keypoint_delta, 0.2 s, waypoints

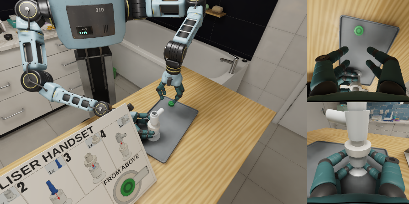R 31 604 501, 94 19 -29, -30 0 -95, 35, tips 18 -25 131, 19 26 130, -19 17 129, -19 -16 129. L 104 545 650, 0 100 -1, 93 -1 -38, 41, tips 18 28 131, 19 -29 131, -19 -28 131, -19 28 131. Base. Camera 641, 4 67 74, 100 -6 0

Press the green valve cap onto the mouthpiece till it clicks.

R500501500496500485505500514t499517495i500474490m501489496r501512495 L513536530495500503505499504t500501500i500500500m500500500r500500500 B500500500
